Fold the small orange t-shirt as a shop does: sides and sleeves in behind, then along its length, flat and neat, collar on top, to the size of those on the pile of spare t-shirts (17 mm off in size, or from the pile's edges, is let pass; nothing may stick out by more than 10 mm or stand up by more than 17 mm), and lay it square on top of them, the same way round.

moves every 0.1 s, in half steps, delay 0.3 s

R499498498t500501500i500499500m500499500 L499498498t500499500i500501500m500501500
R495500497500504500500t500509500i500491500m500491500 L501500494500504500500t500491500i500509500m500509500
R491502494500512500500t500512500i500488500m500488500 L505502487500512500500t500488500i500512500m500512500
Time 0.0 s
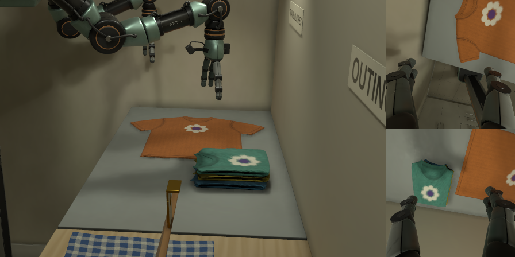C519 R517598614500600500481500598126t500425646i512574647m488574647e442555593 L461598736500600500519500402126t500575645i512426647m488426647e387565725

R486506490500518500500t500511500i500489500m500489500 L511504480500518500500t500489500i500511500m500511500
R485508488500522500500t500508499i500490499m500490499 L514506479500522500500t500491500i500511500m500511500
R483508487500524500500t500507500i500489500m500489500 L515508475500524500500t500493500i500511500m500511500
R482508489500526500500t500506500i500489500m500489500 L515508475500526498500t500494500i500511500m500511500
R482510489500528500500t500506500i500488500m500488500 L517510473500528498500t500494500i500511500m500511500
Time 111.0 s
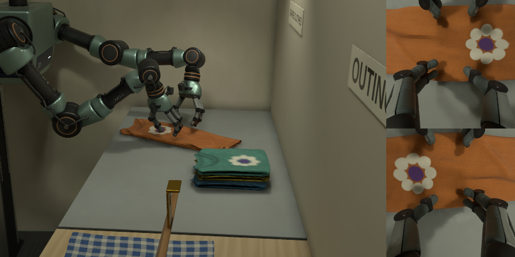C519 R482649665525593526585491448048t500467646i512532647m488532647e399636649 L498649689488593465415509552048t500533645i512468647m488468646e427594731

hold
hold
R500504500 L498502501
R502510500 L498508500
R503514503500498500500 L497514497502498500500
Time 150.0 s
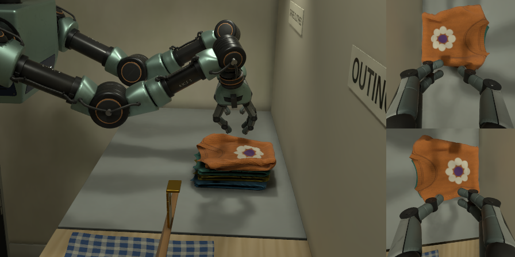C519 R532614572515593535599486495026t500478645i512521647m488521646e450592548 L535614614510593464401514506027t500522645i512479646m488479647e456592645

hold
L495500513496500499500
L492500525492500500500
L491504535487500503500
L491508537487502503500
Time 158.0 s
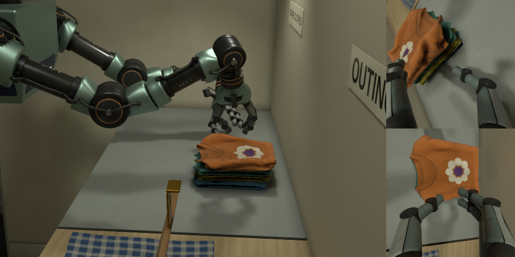C519 R532614572515593535599486495026t500478645i512521647m488521646e450592548 L525639632490574434445551566084t500511643i512411639m488410639e451601667

L495496486505522479500i500499499
L495498488505520481500i500499500
L495498488505520481500
L495498486504520483500t500499499
L495498486506518483500i500499499
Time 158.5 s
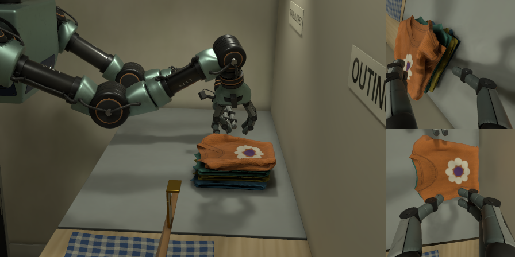C519 R532614572515593535599486495026t500478645i512521647m488521646e450592548 L525639629492580440470555578084t500512643i512410639m488410639e450603663

L495498486504518483500i500498498
L495500488504516485500
L496500491503514486500i500500499
L496498491503514488500i500502501
L496498491502512490500
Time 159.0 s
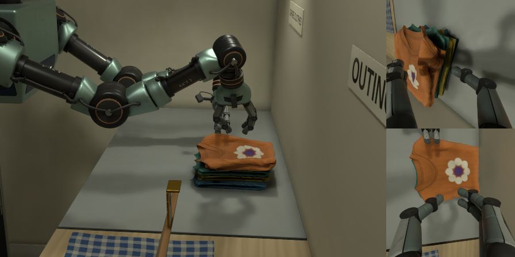C519 R532614572515593535599486495026t500478645i512521647m488521646e450592548 L524640626495583445493555583084t500511642i512409638m488410639e448606660

hold
L497498497501502496500
hold
hold
L497498497
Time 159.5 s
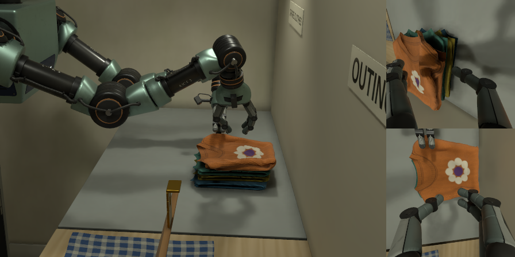C519 R532614572515593535599486495026t500478645i512521647m488521646e450592548 L524640624497585447505553585083t500510642i512410638m488410639e447607658

L497498495
L496498491
L497496489
L495496486
L495496486
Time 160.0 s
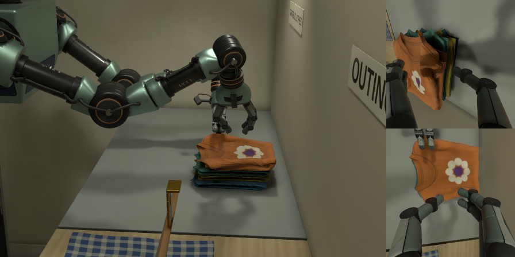C519 R532614572515593535599486495026t500478645i512521647m488521646e450592548 L524640623497585447505553585083t500510642i512410638m488410639e447608657

L495496486
L495496486
L495496486
L496498484
L496496484
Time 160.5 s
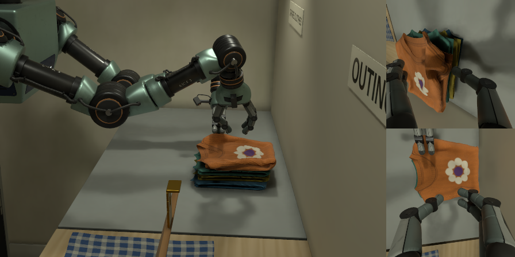C519 R532614572515593535599486495026t500478645i512521647m488521646e450592548 L523639620497585447505553585083t500510642i512410638m488410639e447608655

L496496484
L495496486
L495498486
L495498488
L495496488
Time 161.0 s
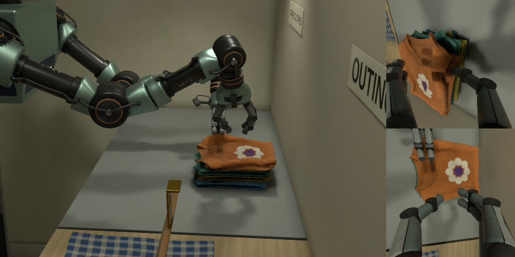C519 R532614572515593535599486495026t500478645i512521647m488521646e450592548 L523639616497585447505553585083t500510642i512410638m488410639e447608653

L496496491
L496498493
L497498495
hold
hold
